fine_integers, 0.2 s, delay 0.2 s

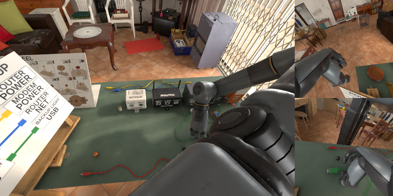R 177 -403 30, -23 -16 -96, -48 88 -3, 11, tips 17 27 107, 26 66 109, 6 44 75, -13 40 66. L 458 402 498, 26 -13 -96, -18 -98 9, 30, tips 17 -23 123, 26 -70 124, 6 -70 124, -15 -70 121. Base. Head -35 50. Camera 113 -44 614, 53 -37 -77, -57 -82 0
17685,-40334,3040,6995,-27851,1447,1129,1706,2704,10732,2569,6583,10876,560,4383,7474,-1308,3991,6646,45845,40234,49784,29896,-2547,4203,3037,1684,-2299,12325,2560,-6967,12429,560,-7005,12448,-1463,-6992,12132,0,0,0,-6108,8738

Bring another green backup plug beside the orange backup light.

17267,-40559,2065,6990,-27841,1428,1127,1696,2700,10723,2536,6659,10896,560,4385,7485,-1343,3988,6657,45877,40181,49768,29899,-2548,4200,3063,1679,-2330,12320,2556,-6973,12427,560,-6932,12451,-1475,-6996,12129,8,0,3,-6078,8719
